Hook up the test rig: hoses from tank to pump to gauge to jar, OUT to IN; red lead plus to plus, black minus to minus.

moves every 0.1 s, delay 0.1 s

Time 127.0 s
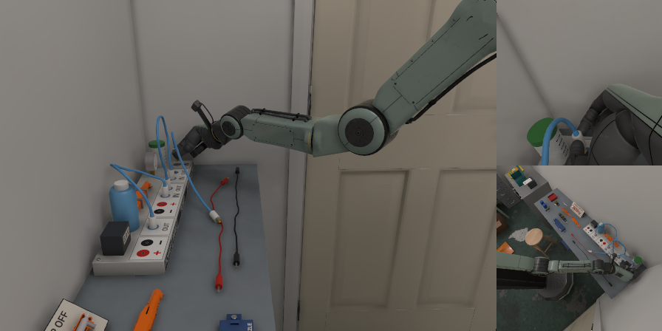C522 R444602527420560501501500600003t524540629i524569630m508554576r486552567e560558444

R502501500508500506500t500512494i502491496
R501501499505500504500i502490495
Ri502491495
Rt501511494i501491495
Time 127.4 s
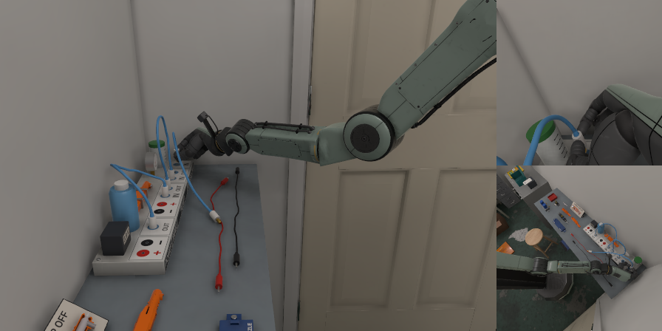C522 R444602527416554506501490600003t523540629i525569631m508554576r486552567e561560443

hold
R500501500499500500500
R500502500495500499500
R500503500492500499500
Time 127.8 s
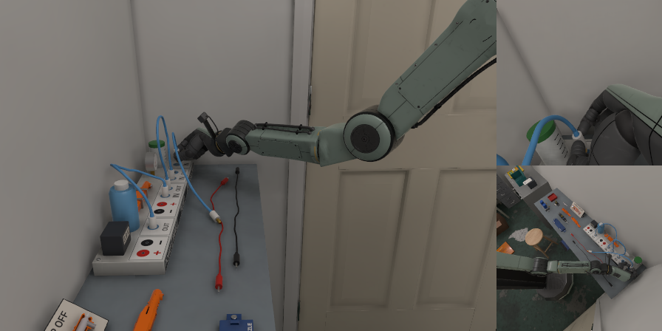C522 R444602527416554505501492600003t523540628i524569631m508554576r486552567e561559443

R500503500494500500500t502512494i502490495
R500503499t502511494i502491495
R500503499
R500504500
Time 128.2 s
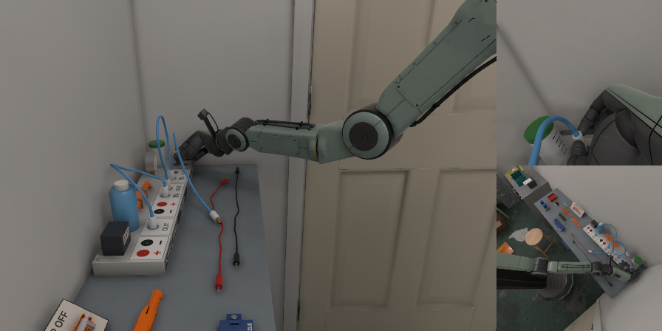C522 R444604527416555502501499600003t523540628i525569631m508554576r486552567e561559444

R500504500
R500503500
R500503500
Rt501513494i502488494
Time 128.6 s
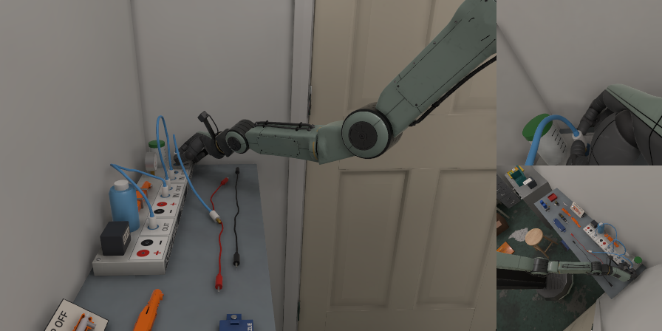C522 R444605527416555502501499600003t523540628i525569631m508554576r486552567e561558444

R500502500499500499500t501515493i502486493
Rt502517491i503484491
Rt502520489i503482489
Rt502522488i504480488
